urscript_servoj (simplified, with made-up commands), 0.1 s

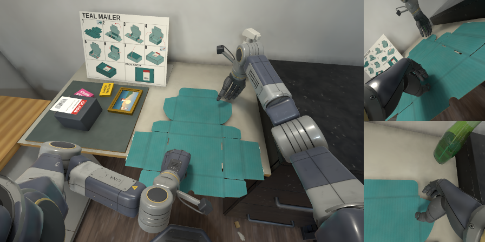R joints 2 71 -38 31 35 -81 50, 681 -88 944, -29 37 -88, 81 -40 -44, 60, tips 15 9 124, 21 84 126, 4 85 125, -13 85 122, -28 86 109. L joints 37 48 -126 128 -17 -97 90, 342 37 920, 29 -4 -96, -95 14 -29, 14, tips 15 -31 124, 21 -61 125, 4 -60 125, -12 -61 122, -28 -91 109. Torso joints 620. Base. Head 8 52. Camera 109 11 1475, 61 9 -79, 14 -99 0
right: servoj([0.0315, 1.2364, -0.6665, 0.5478, 0.6059, -1.4127, 0.8710])
right: rq_move(95)
right: set_thumb([0.015, 0.009, 0.124])
right: set_index([0.021, 0.084, 0.126])
right: set_middle([0.004, 0.085, 0.125])
right: set_ring([-0.013, 0.085, 0.122])
right: set_little([-0.028, 0.086, 0.109])
left: servoj([0.6425, 0.8427, -2.2013, 2.2400, -0.2989, -1.6929, 1.5685])
left: rq_move(217)
left: set_thumb([0.015, -0.031, 0.124])
left: set_index([0.021, -0.061, 0.125])
left: set_middle([0.004, -0.060, 0.125])
left: set_ring([-0.012, -0.061, 0.122])
left: set_little([-0.028, -0.091, 0.109])
set_torso([0.620])
set_base([0.000, 0.000, 0.0000])
set_head([0.1389, 0.9060])

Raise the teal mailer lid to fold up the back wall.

right: servoj([0.0378, 1.2160, -0.6710, 0.5609, 0.5955, -1.3930, 0.8777])
right: rq_move(96)
right: set_middle([0.004, 0.084, 0.126])
right: set_ring([-0.013, 0.086, 0.122])
left: servoj([0.6549, 0.8444, -2.2231, 2.2224, -0.3046, -1.6679, 1.5853])
left: rq_move(235)
left: set_thumb([0.015, -0.035, 0.124])
left: set_index([0.021, -0.057, 0.125])
left: set_middle([0.004, -0.055, 0.125])
left: set_ring([-0.012, -0.056, 0.122])
left: set_little([-0.027, -0.091, 0.109])
set_base([0.000, 0.000, 0.0001])
set_head([0.1373, 0.9060])
